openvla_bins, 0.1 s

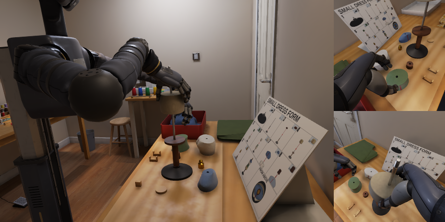R 15 -51 818, 2 76 65, 100 -7 6, 82, tips 15 1 126, 21 98 127, 3 98 126, -12 95 122, -28 96 106. L 59 50 1102, -23 97 -8, -72 -12 68, 50, tips 15 -14 124, 23 -79 125, 6 -79 125, -10 -40 66, -21 -39 60. Base. Camera 1270, -8 -97 -25

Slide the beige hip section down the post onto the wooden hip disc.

129 145 132 128 128 128 177 128 128 128 128 128 128 128 128 128 128 128 128 128 128 128 128 128 128 128 128 128 132 128 128 128 128 128 128 128 128 128 128 128 128 128 128 128 128 128 128
